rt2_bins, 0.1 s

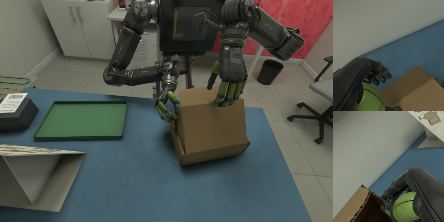R 511 -112 933, 85 45 -27, 47 -88 -1, 0, tips 15 40 124, 22 53 126, 5 53 124, -12 51 120, -27 51 109. L 522 -10 1043, -3 -16 -99, -100 -2 4, 57, tips 15 -11 125, 21 -83 126, 4 -83 125, -12 -83 122, -28 -86 110. Base. Camera 883 -204 1367, -68 10 -73, 10 99 4

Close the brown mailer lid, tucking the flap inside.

0 128 128 128 128 128 128 255 128 128 128 128 128 128 128 128 128 128 128 128 128 128 128 128 128 128 128 128 128 103 128 128 128 128 128 128 128 128 128 128 128 128 128 128 128 128 128 128
